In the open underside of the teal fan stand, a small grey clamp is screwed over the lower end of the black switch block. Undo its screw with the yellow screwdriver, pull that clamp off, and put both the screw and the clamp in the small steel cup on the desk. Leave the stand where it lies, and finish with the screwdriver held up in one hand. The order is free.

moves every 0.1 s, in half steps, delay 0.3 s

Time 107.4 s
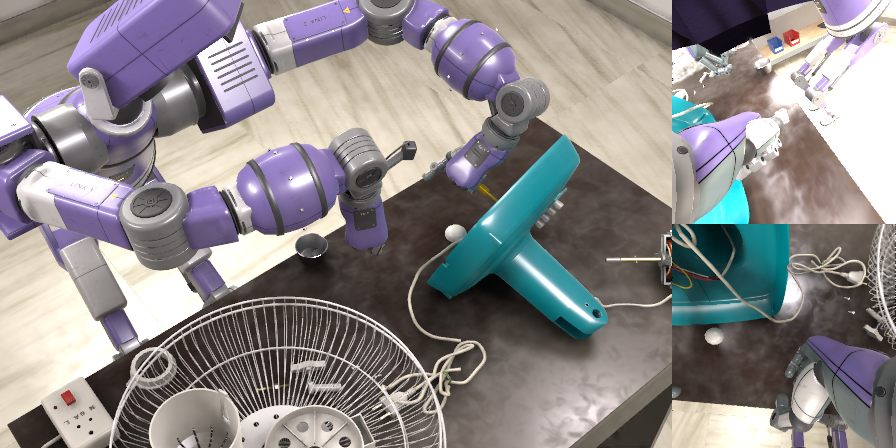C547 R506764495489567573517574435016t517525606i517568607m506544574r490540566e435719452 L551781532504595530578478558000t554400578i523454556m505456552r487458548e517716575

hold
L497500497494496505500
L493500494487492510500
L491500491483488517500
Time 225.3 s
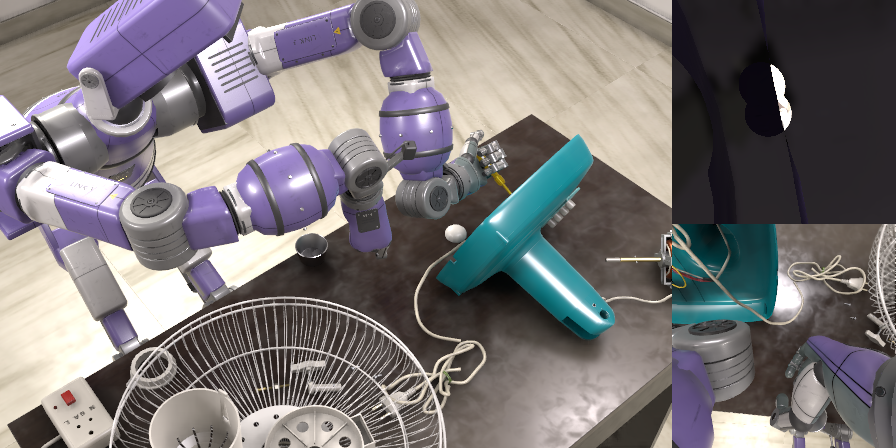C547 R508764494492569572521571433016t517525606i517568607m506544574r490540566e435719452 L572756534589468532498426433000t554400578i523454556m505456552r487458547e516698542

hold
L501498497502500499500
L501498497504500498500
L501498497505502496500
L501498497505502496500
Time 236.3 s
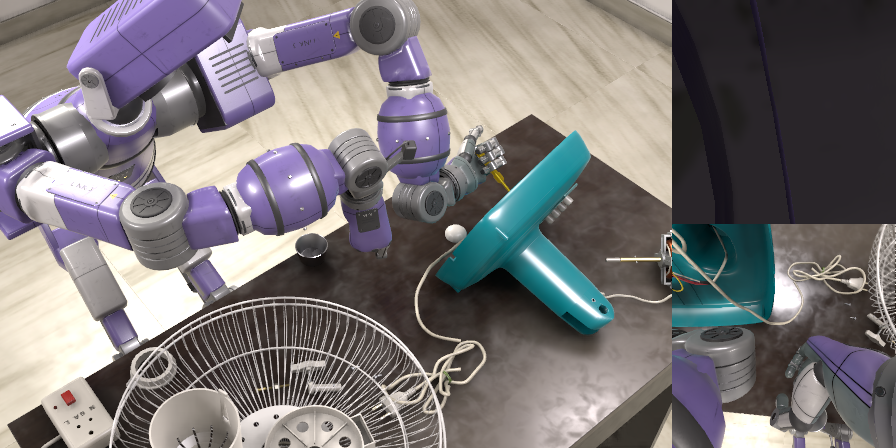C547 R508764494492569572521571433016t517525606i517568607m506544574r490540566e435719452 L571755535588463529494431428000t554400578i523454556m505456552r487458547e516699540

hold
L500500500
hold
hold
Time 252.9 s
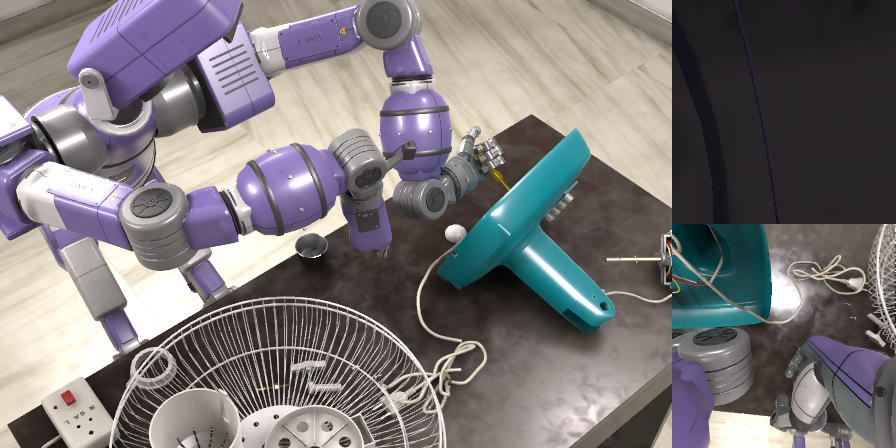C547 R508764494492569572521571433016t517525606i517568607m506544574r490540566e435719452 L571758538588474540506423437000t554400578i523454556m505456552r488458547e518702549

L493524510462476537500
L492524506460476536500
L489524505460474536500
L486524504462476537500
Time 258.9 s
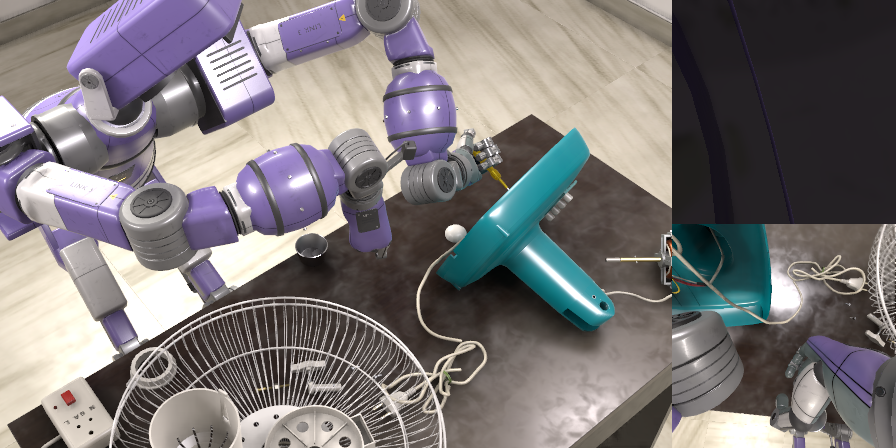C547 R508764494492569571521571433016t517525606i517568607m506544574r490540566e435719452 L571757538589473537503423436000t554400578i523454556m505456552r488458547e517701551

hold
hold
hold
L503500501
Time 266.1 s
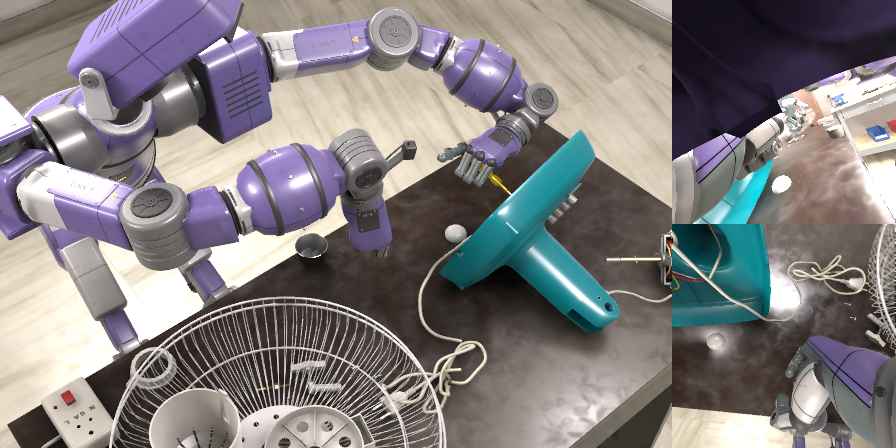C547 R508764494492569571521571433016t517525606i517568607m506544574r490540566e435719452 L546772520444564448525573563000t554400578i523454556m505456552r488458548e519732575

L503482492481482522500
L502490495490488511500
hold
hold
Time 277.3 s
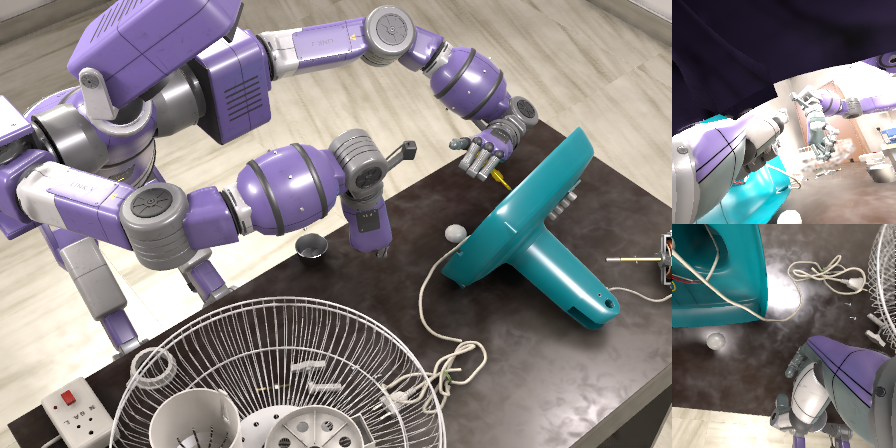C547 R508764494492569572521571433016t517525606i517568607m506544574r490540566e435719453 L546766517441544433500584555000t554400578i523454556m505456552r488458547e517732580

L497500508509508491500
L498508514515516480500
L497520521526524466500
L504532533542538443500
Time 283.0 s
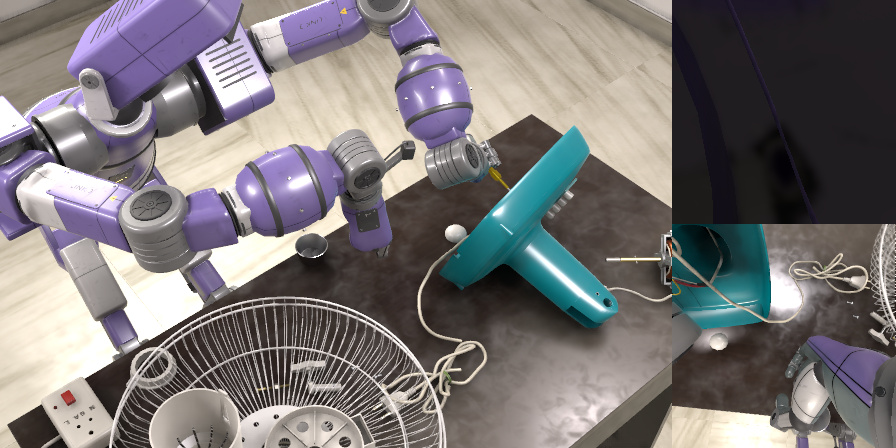C547 R509765495493569572521572434016t517525606i517568607m506544574r490540566e435720452 L569766543576523560546415474000t554400578i523454556m505456552r487458547e518705563

L486522498461476536500
L484522494460476536500
L484520494459476535500
L481518491457478535500
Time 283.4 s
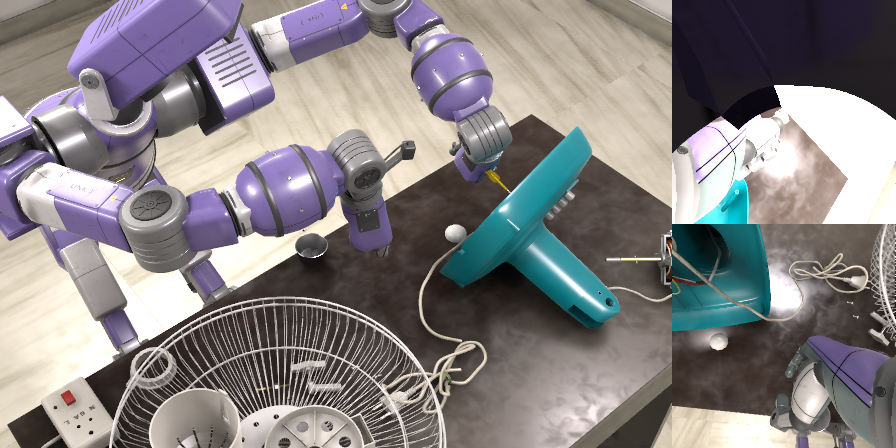C547 R509765495493569572521572434016t517525606i517568607m506544574r490540566e435720452 L565773543555558561568427508000t554400578i523454556m505456552r488458548e517708569

L480516490457478535500
L482514489459478535500
L481512487459476535500
L479510483457476535500
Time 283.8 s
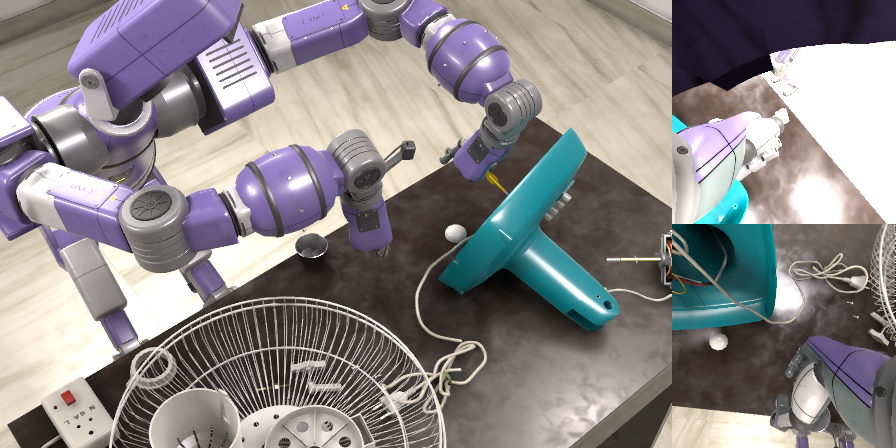C547 R509765495493569572521572434016t517525606i517568607m506544574r490540566e435720452 L561777541530582548579450535000t554400578i523454556m505456552r487458548e517713573

L480506481458478533500
L480502481459476535500
L480498481458474537500
L484494479460476536500
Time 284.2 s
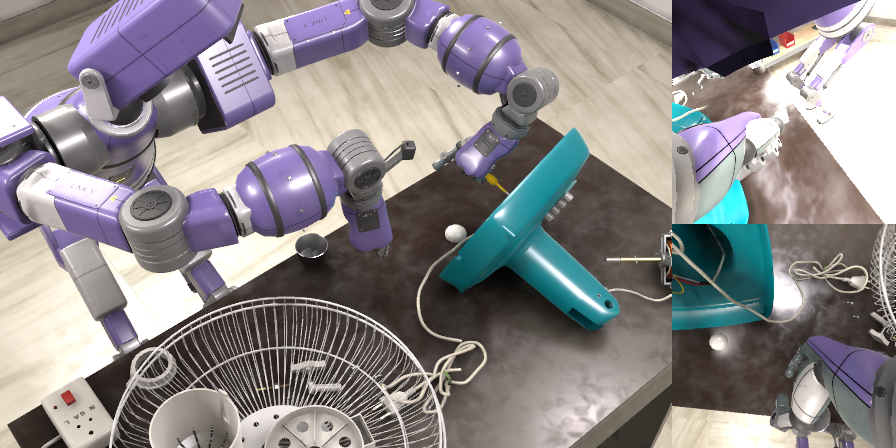C547 R509765495493569572521572434016t517525606i517568607m506544574r490540566e435720452 L555780536501597524580485558000t554400578i523454556m505456552r488458548e518718575

L484490479460476538500
L484488479460474538500
L485486478460472538500
L487482477460472538500
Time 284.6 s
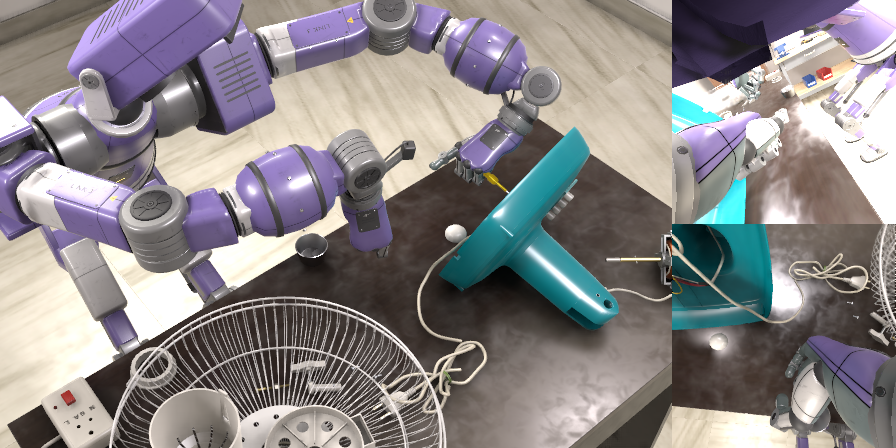C547 R509765495493569572521572434016t517525606i517568607m506544574r490540566e435720452 L550779531472596494567524570000t554400578i523454556m505456552r488458548e518723575

L490480478462474537500
L493478479461474536500
L495476480462470537500
L497472479465470538500
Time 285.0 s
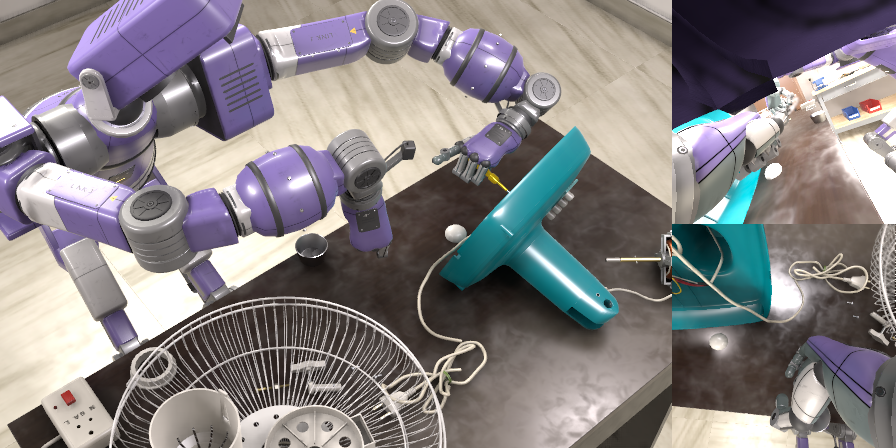C547 R509765495493569572521572434016t517525606i517568607m506544574r490540566e435720452 L546775524448575459537563568000t554400578i523454556m505456552r488458548e518729576

L500470480467470537500
L504474485472474530500
L504482489481482522500
L502490495488490512500
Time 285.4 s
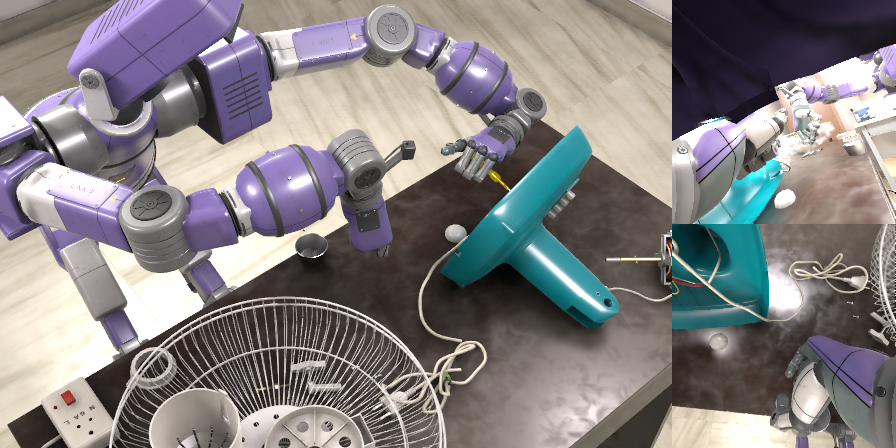C547 R509765495493569572521572434016t517525606i517568607m506544574r490540566e435720452 L546768518443547433504584555000t554400578i523454556m505456552r488458548e517732580

hold
hold
hold
L502492495499494507500
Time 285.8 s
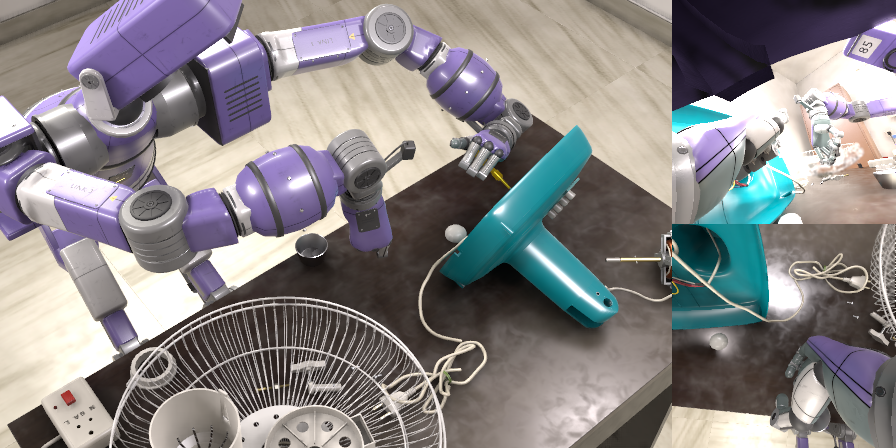C547 R509765495493569572521572434016t517525606i517568607m506544574r490540566e435720452 L546766517443537426494587549000t554400578i523454556m505456552r488458547e516733582

L504484489496488515500
L506480489496484520500
L507480490496484520500
L507482490497486517500
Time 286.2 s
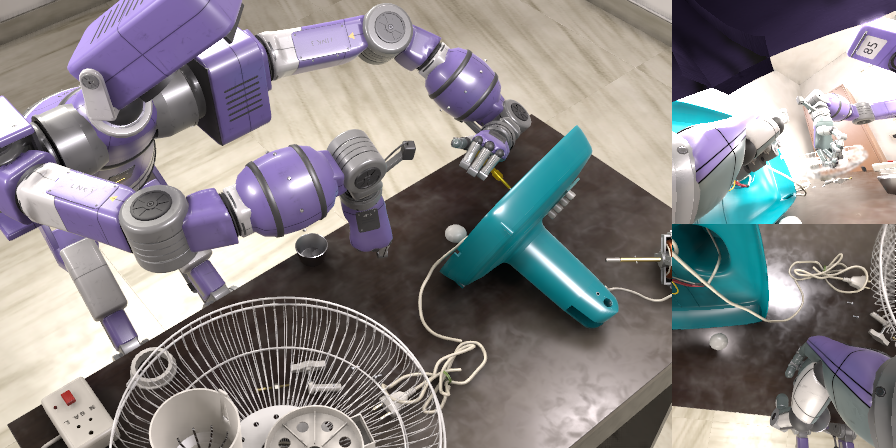C547 R509765495493569572521572434016t517525606i517568607m506544574r490540566e435720452 L546764516444533424487587547000t554400578i523454556m505456552r488458547e515733583

L506486493497490512500
L503492497497494508500
hold
hold
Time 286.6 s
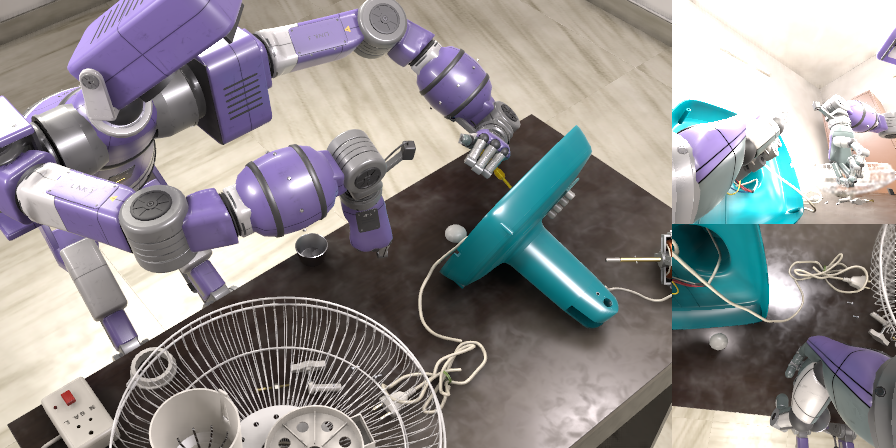C547 R509765495493569572521572434016t517525606i517568607m506544574r490540566e435720452 L548760514448524418471585543000t554400578i523454556m505456552r488458547e513733588

L499502503499500494500
L496504506498502490500
L494504507498504490500
L493506510499504489500
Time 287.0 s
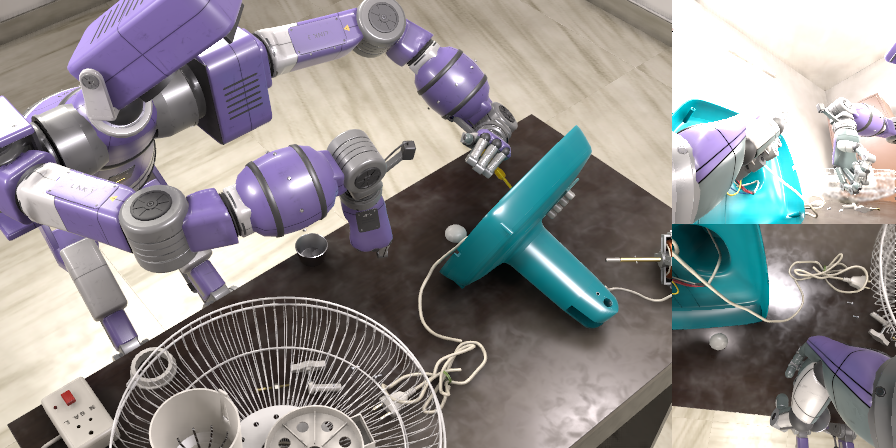C547 R509765495493569572521572434016t517525606i517568607m506544574r490540566e435720452 L548760514448523417470585542000t554400578i523454556m505456552r488458547e513733588

L492508512500506487500
L492508512504510485500
L492510512508512483500
L494508511510512484500
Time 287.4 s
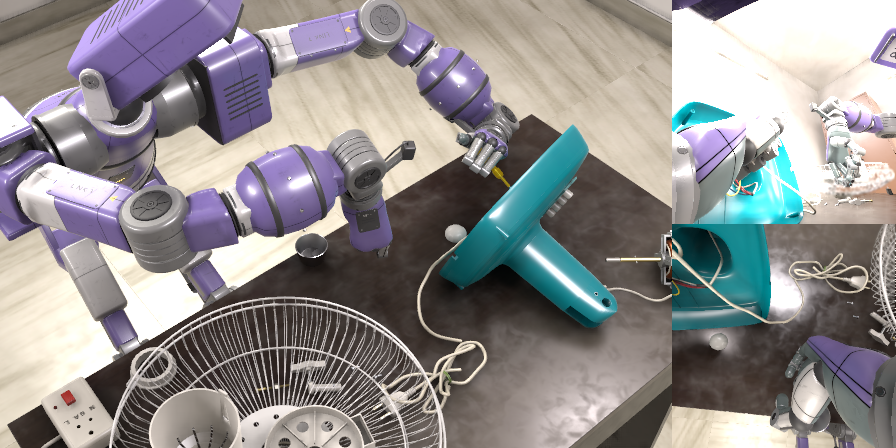C547 R509765495493569572521572434016t517525606i517568607m506544574r490540566e435720452 L546762516447526419479588543000t554400578i523454556m505456552r488458547e514733587

L497506508507508490500
hold
hold
hold
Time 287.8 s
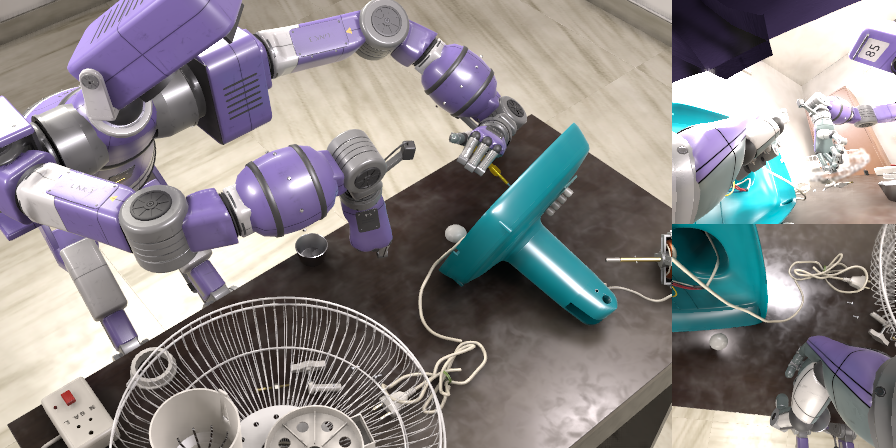C547 R509765495493569572521572434016t517525606i517568607m506544574r490540566e435720452 L545764518444535425491587548000t554400578i523454556m505456552r488458547e514733585

hold
hold
hold
hold
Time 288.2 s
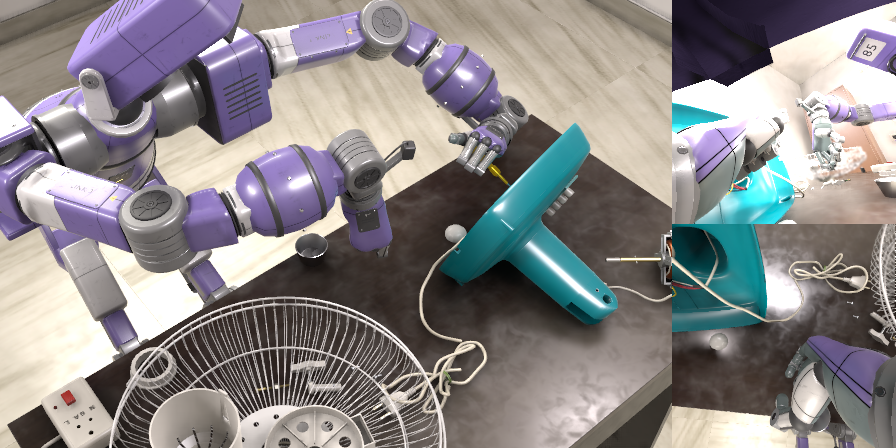C547 R509765495493569572521572434016t517525606i517568607m506544574r490540566e435720452 L545764518444536425491587549000t554400578i523454556m505456552r488458547e515733585

hold
hold
hold
hold
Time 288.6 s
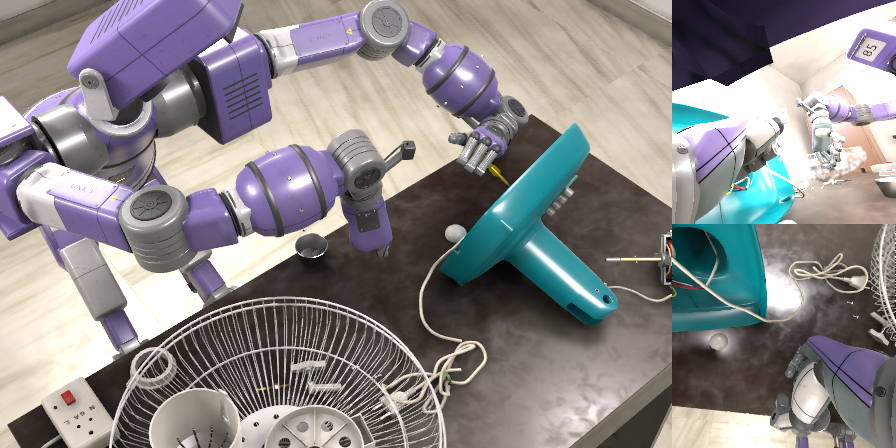C547 R509765495493569572521572434016t517525606i517568607m506544574r490540566e435720452 L545764518444536425491587548000t554400578i523454556m505456552r488458547e514733585

hold
hold
hold
L494510507507508486500
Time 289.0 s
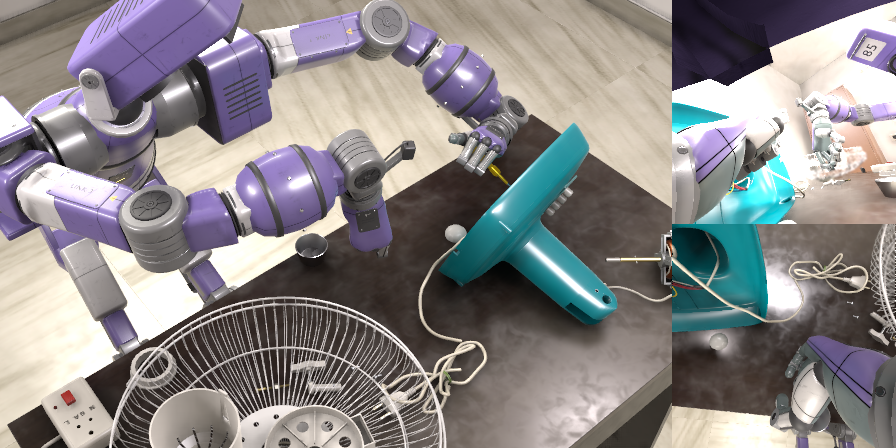C547 R509765495493569572521572434016t517525606i517568607m506544574r490540566e435720452 L545764518444536425491587548000t554400578i523454556m505456552r488458547e514733585

L491520515515518471500
L494530525533532456500
L498536534551542443500
L508536540563546436500
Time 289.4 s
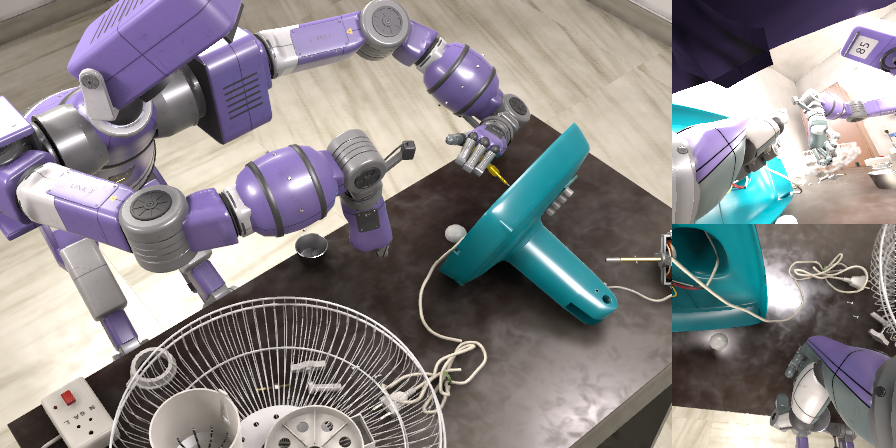C547 R509765495493569572521572434016t517525606i517568607m506544574r490540566e435720452 L544766520443545431503585553000t554400578i523454556m505456552r488458547e515732584

L514532540565546437500
L523526540566546434500
L529518539567544431500e501466497
L533506538568542433500
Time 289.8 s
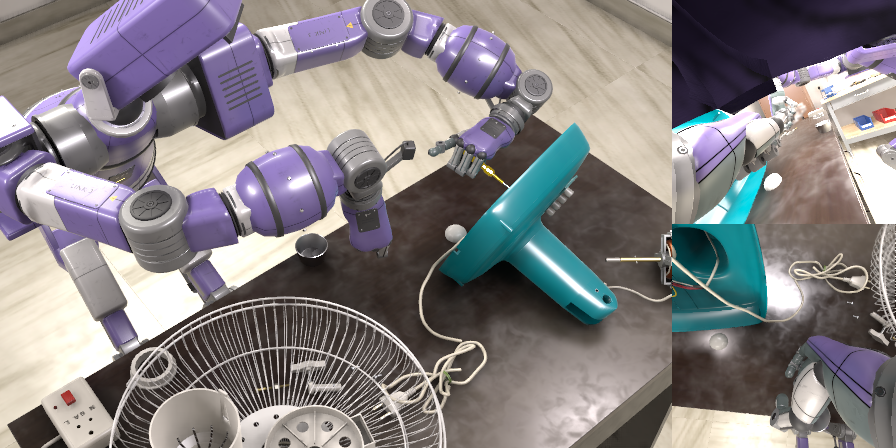C547 R509765495493569572521572434016t517525606i517568607m506544574r490540566e435720452 L545776529458587475552546572000t554400578i523454556m505456552r488458547e517726580

L534496535570540437500
L536486530571540439500
L535478523569540439500
L533470518573542438500
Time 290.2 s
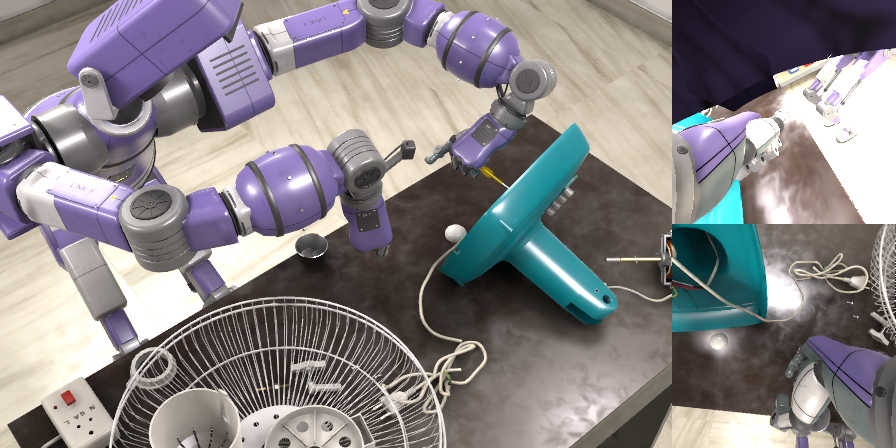C547 R509765495493569572521572434016t517525606i517568607m506544574r490540566e435720452 L555778541510593535581471552000t554400578i523454556m505456552r488458547e516719579

L530466513572540440500e504466465
L529462504571540439500e506468455
L527462496568540438500
L520466491561538445500e502460437
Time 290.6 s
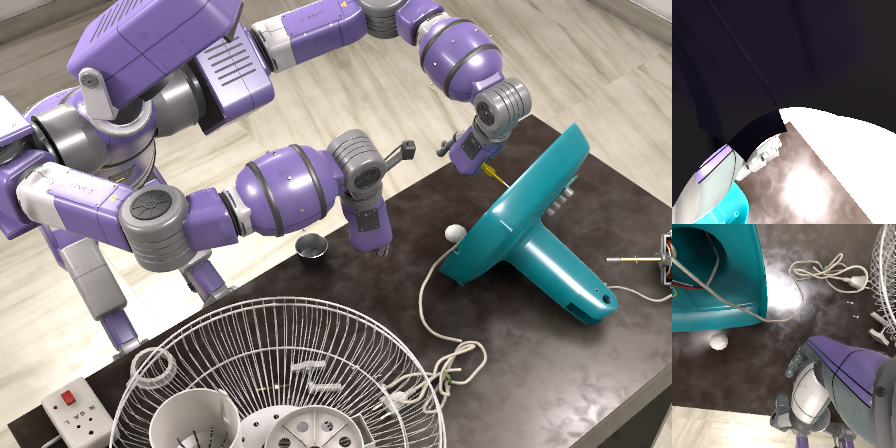C547 R509765495493569572521572434016t517525606i517568607m506544574r490540566e435720452 L564770546560550563564423500000t554400578i523454556m505456552r488458547e517711573

L515472489551532454500e498456433
L509478491536524468500e496464438
L504484494526516479500
L501494497513508490500
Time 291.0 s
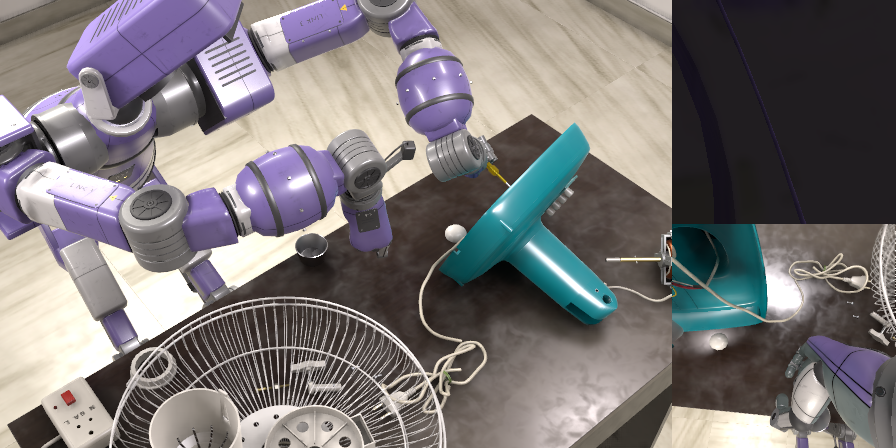C547 R509765495493569572521572434016t517525606i517568607m506544574r490540566e435720452 L569761544584496554526415454000t554400578i523454556m505456552r488458547e517703561

hold
L500500500
hold
hold
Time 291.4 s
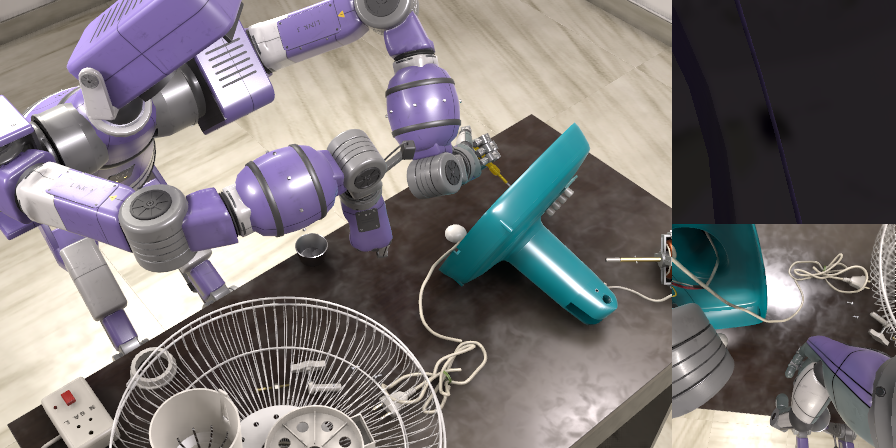C547 R509765495493569572521572434016t517525606i517568607m506544574r490540566e435720452 L570759543586486549517418446000t554400578i523454556m505456552r488458547e517700555

L501500497
hold
L501502497
L501502497
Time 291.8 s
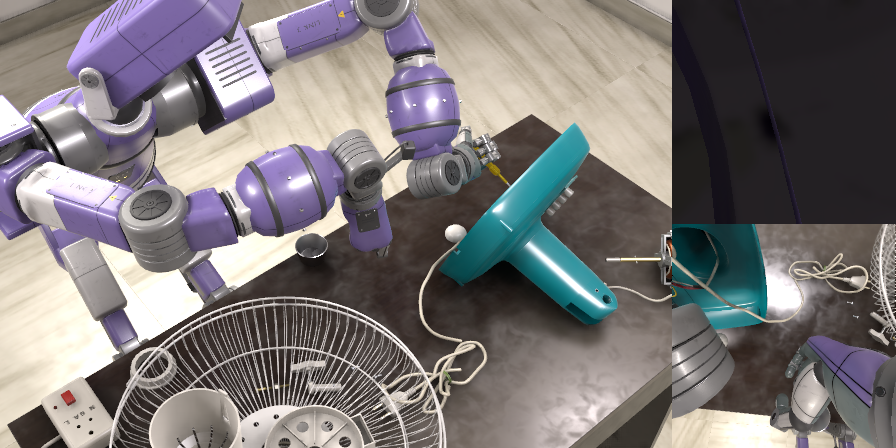C547 R509765495493569572521572434016t517525606i517568607m506544574r490540566e435720452 L570759543586486549518418446000t554400578i523454556m505456552r488458547e517700555

L501500497503500497500
L501496497505502496500
L503496497506504495500
L503496497506504495500
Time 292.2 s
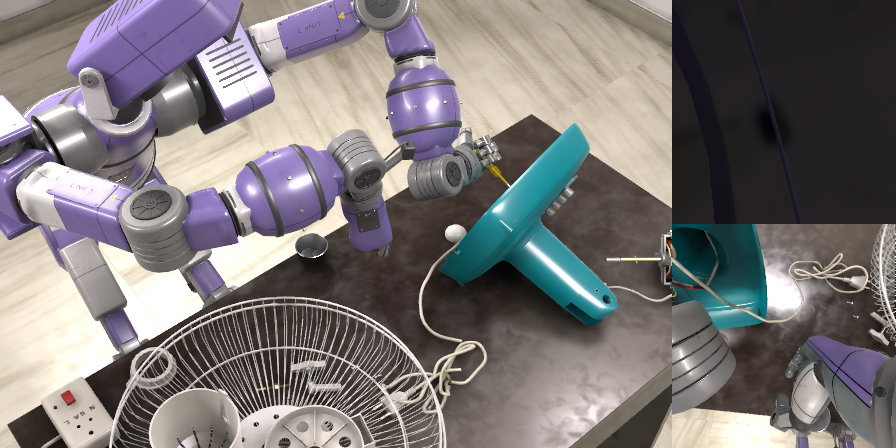C547 R509765495493569572521572434016t517525606i517568607m506544574r490540566e435720452 L570759542586485549517418445000t554400578i523454556m505456552r488458547e517700554

L501500497500500500500
L500504500494496505500
L501506502492494506500
L501504502494496505500
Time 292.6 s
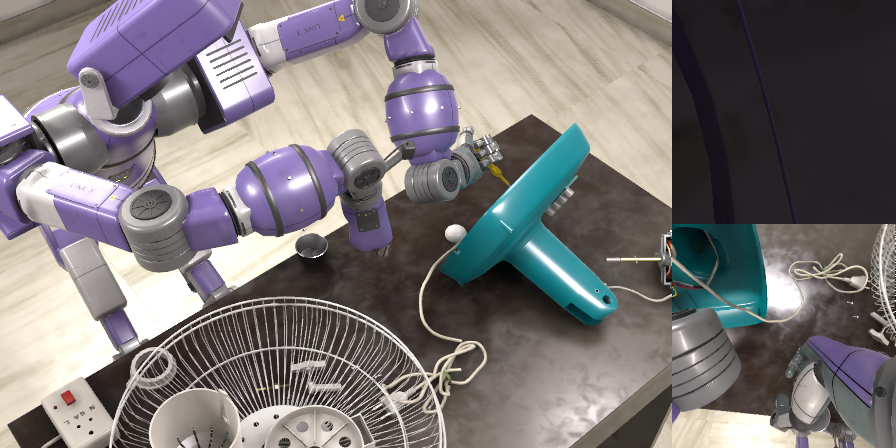C547 R509765495493569572521572434016t517525606i517568607m506544574r490540566e435720452 L570758541587483547515419443000t554400578i523454556m505456552r488458547e517700553

hold
L502500499500500500500
hold
hold
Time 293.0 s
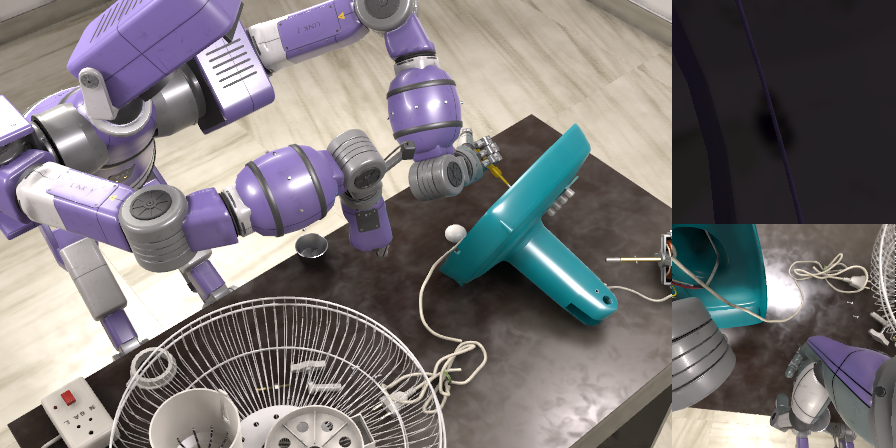C547 R509765495493569572521572434016t517525606i517568607m506544574r490540566e435720452 L570759542586487549518418446000t554400578i523454556m505456552r488458547e517700555

hold
L502500499503502497500
L504498498505506496500
L504498500504508494500
L504500500504506494500
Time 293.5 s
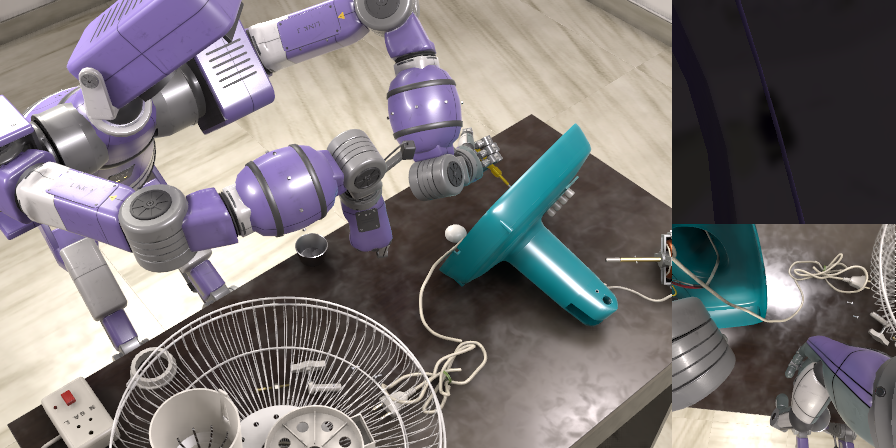C547 R509765495493569572521572434016t517525606i517568607m506544574r490540566e435720452 L571759542586486548517418445000t554400578i523454556m505456552r488458547e517700554

L505502502500504500500
L505504502497502503500
L503502503498502501500
L502498499503502497500
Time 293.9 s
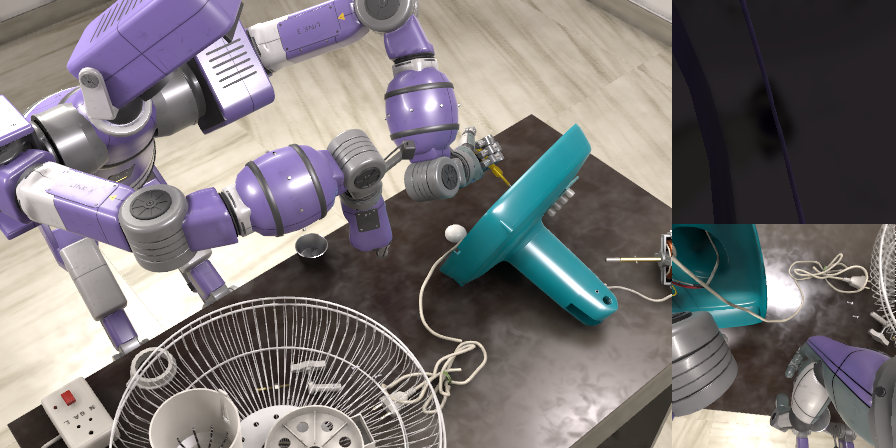C547 R509765495493569572521572434016t517525606i517568607m506544574r490540566e435720452 L572759542588483544512419443000t554400578i523454556m505456552r488458547e517700555

L502500499502500499500
hold
hold
hold
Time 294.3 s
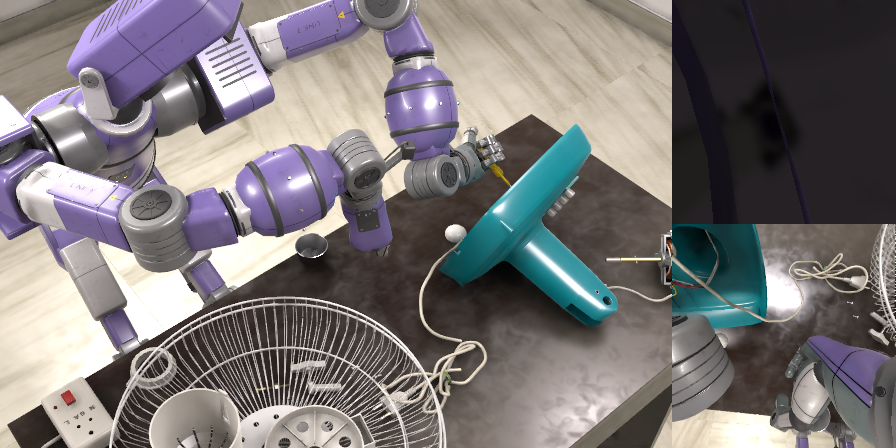C547 R509765495493569572521572434016t517525606i517568607m506544574r490540566e435720452 L572759542589483543512419443000t554400578i523454556m505456552r488458547e517700555

L501498497503502497500
L501496497506502495500
L500500500502500499500
L501504502495496504500
L500506504490494507500
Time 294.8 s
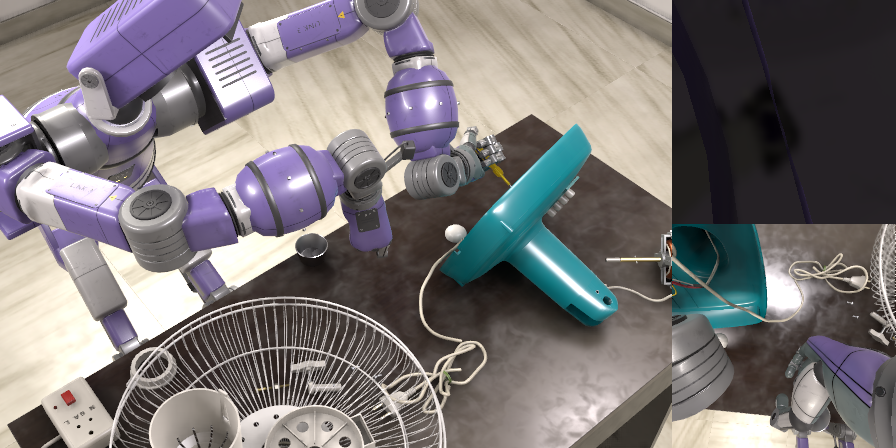C547 R509765495493569572521572434016t517525606i517568607m506544574r490540566e435720452 L572758542589481541509419441000t554400578i523454556m505456552r488458547e517700554

L502506504492496506500
L501502502498498501500
L501498497505502496500
L501496497506504495500
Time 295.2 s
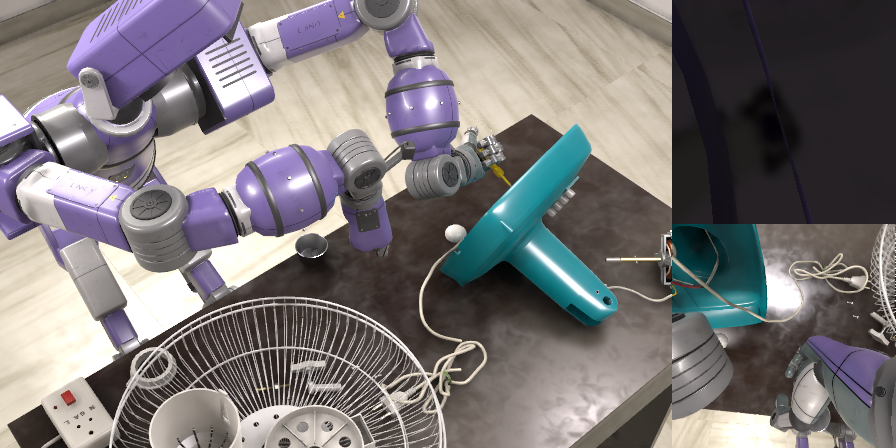C547 R509765495493569572521572434016t517525606i517568607m506544574r490540566e435720452 L572759542589485544514417445000t554400578i523454556m505456552r487458547e517700556

L500498500505502497500
L500498500
L500500500502500499500
L500500500
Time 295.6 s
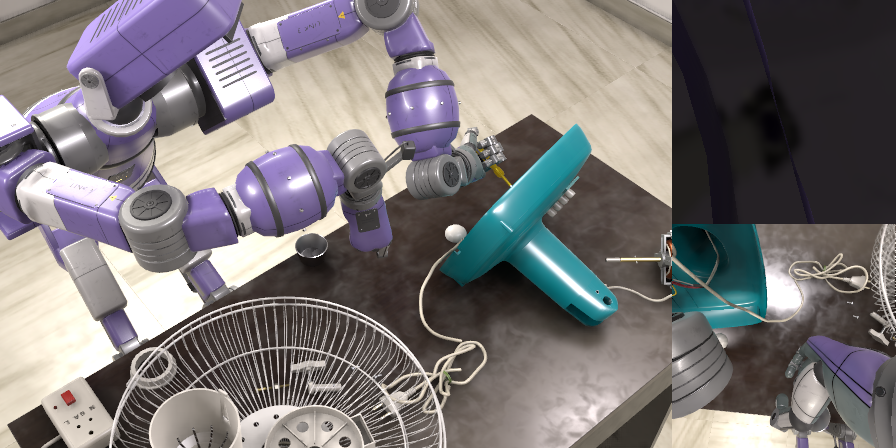C547 R509765495493569572521572434016t517525606i517568607m506544574r490540566e435720452 L572759542589483542511418443000t554400578i523454556m505456552r487458547e517700555

hold
L500500500498500501500
L498504501493494508500
L497510503485488516500
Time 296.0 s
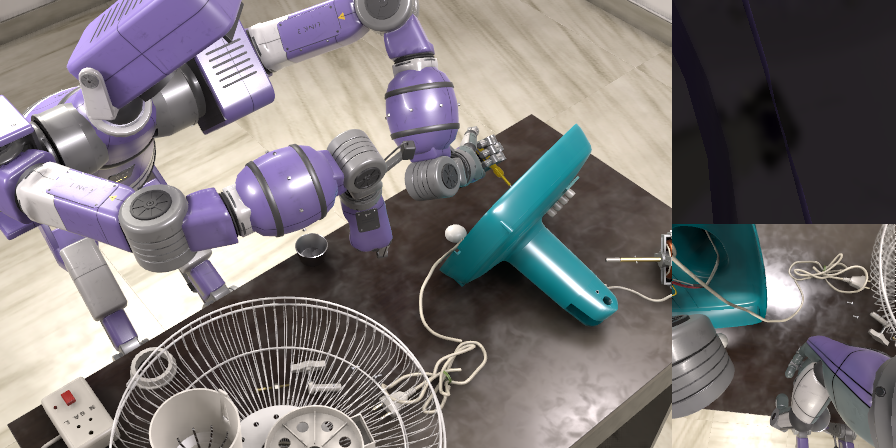C547 R509765495493569572521572434016t517525606i517568607m506544574r490540566e435720452 L572759542589482542511419442000t554400578i523454556m505456552r487458547e517700555

L496516506476482524500
L493520508466476531500
L490524507463474535500
L489524505463474535500
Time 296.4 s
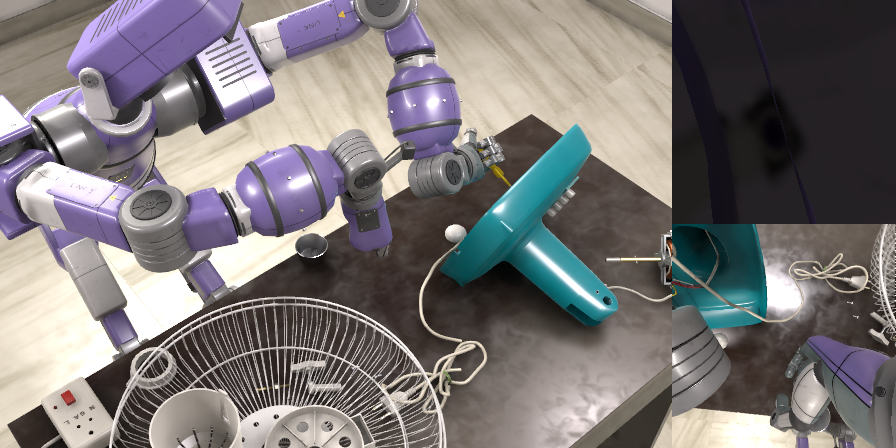C547 R509765495493569572521572434016t517525606i517568607m506544574r490540566e435720452 L572761543587492548520416450000t554400578i523454556m505456552r487458547e517701558

L487522501463474535500
L487522500461476536500
L486522498460478536500
L486522498459478535500
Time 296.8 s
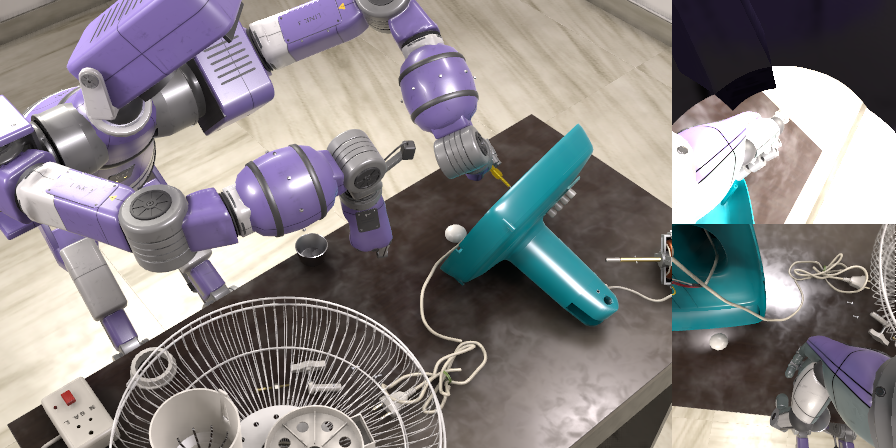C547 R509765495493569572521572434016t517525606i517568607m506544574r490540566e435720452 L569767544574527561548415479000t554400578i523454556m505456552r487458547e517703565

L484522494461478534500
L483520492461478534500
L482518491461478534500
L482516491459478535500
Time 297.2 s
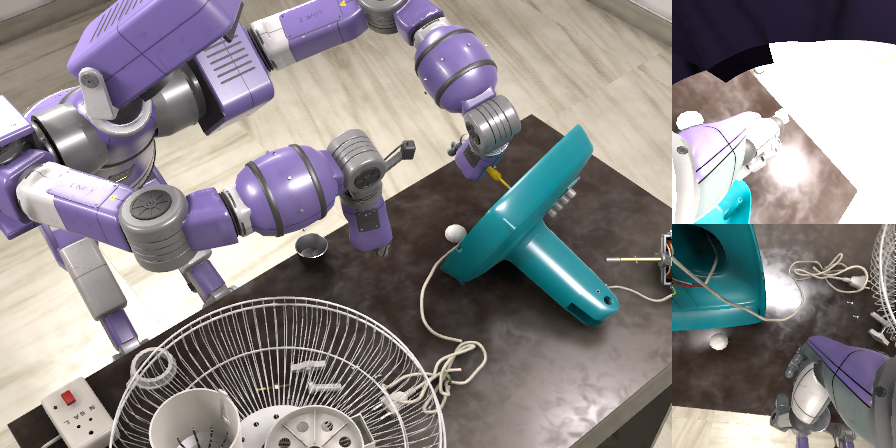C547 R509765495493569572521572434016t517525606i517568607m506544574r490540566e435720452 L564774543549565558572432516000t554400578i523454556m505456552r488458547e517708571

L481514487459478535500
L480512485461478534500
L482508484461478534500
L481506482460476536500
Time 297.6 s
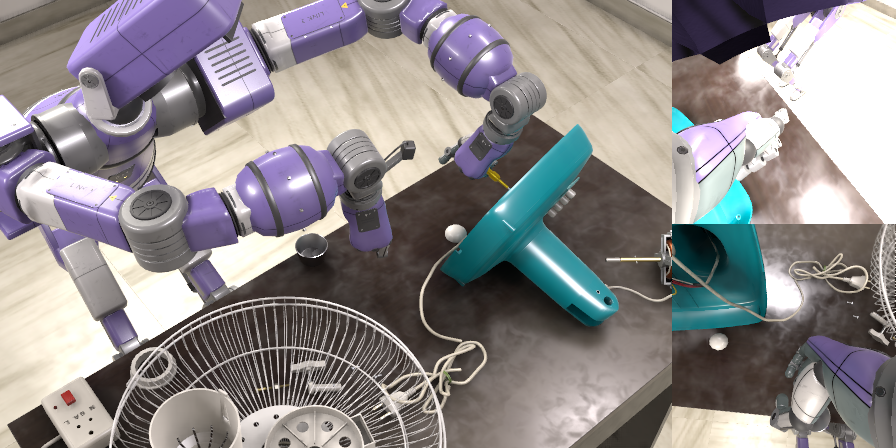C547 R509765495493569572521572434016t517525606i517568607m506544574r490540566e435720452 L559778540521589540581461545000t554400578i523454556m505456552r488458548e517713575

L482502480461476536500
L482498480461476536500
L483494477460476538500
L484492479462476537500
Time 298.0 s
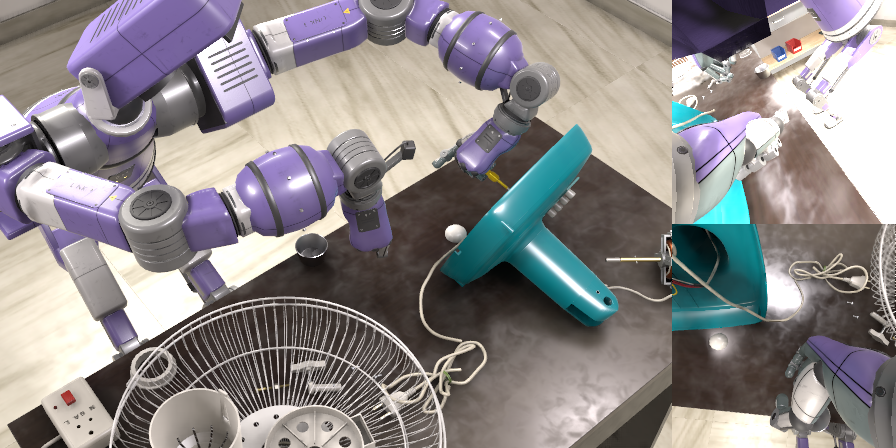C547 R509765495493569572521572434016t517525606i517568607m506544574r490540566e435720452 L555780536495598518578493562000t554400578i523454556m505456552r488458548e518718576

L485488478462474537500
L485486478462474537500
L488484479462474537500
L490480478464472537500
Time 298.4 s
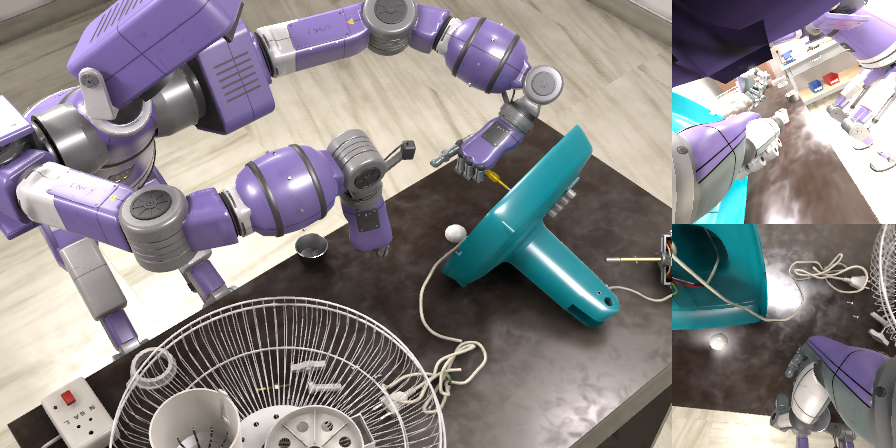C547 R509765495493569572521572434016t517525606i517568607m506544574r490540566e435720452 L549778530465592484560535572000t554400578i523454556m505456552r488458548e518724575

L494478478464472537500
L495476480464472537500
L498474481465470538500
L500472480467472537500
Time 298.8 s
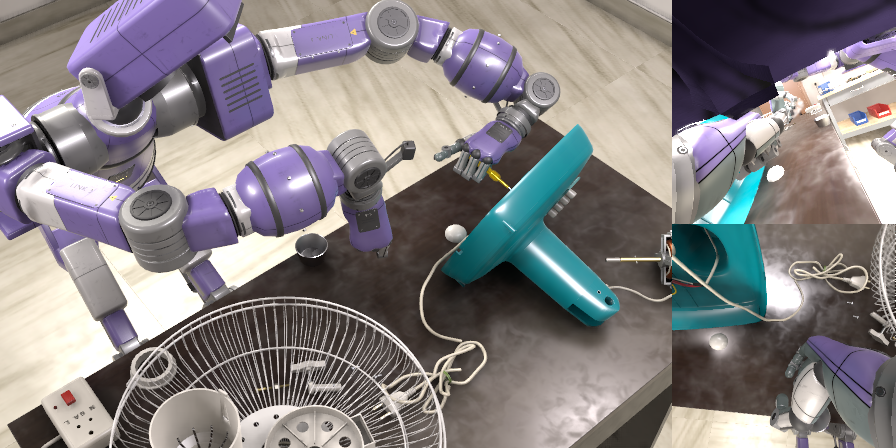C547 R509765495493569572521572434016t517525606i517568607m506544574r490540566e435720452 L547774525449575458536563569000t554400578i523454556m505456552r488458548e518729577

L501476484473476532500
L504482489482482524500
L503490497490490511500
hold
